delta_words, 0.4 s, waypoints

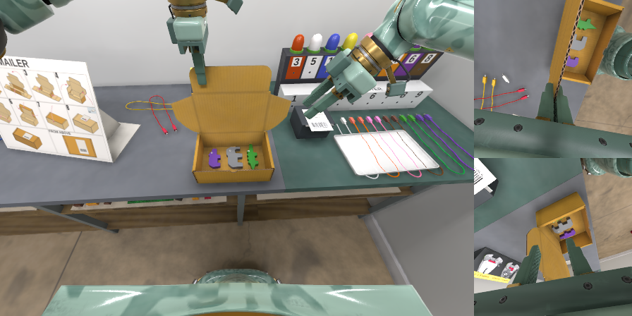R 179 253 335, -51 86 5, -18 -6 -98, 41. L -86 209 390, 1 100 -3, 4 -3 -100, 2. Base. Head 0 54. Camera 468, 0 81 58, 100 0 0

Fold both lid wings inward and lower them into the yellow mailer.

R right 7 up 9 away 18 tipaway 1 ccw 8 tipleft 2 L right 0 close 2 B500500500
